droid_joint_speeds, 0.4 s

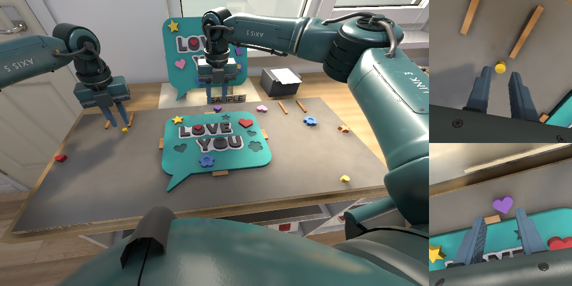R joints 98 26 -98 67 -81 89 -129, 576 -168 67, 0 0 -100, -18 -98 0, 37. L joints 96 26 -95 73 -84 89 -128, 554 137 61, 0 0 -100, 8 -100 0, 23. Torso joints 265. Base. Head -16 48. Camera 105 -22 391, 64 -19 -74, -28 -96 0

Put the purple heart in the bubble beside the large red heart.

[-0.02, 0.01, 0.00, -0.03, -0.02, -0.03, -0.14, 0.66, 0.00, 0.00, 0.00, 0.00, 0.00, 0.00, 0.00, 0.79, 0.000, 0.000, 0.000, 0.000, 0.00, 0.00]
